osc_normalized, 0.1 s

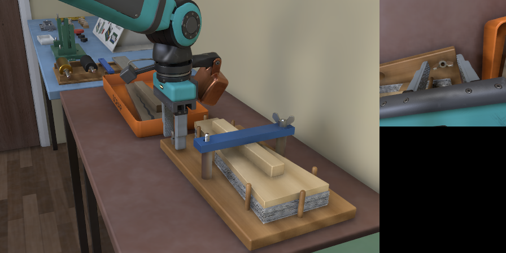R 581 328 35, 0 -1 -100, -10 99 -1, 56. Camera 389 -408 389, 27 88 -40, 96 -29 0

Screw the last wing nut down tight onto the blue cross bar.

[-0.001, -0.003, -0.004, 0.012, 0.004, -0.001, 0.72]
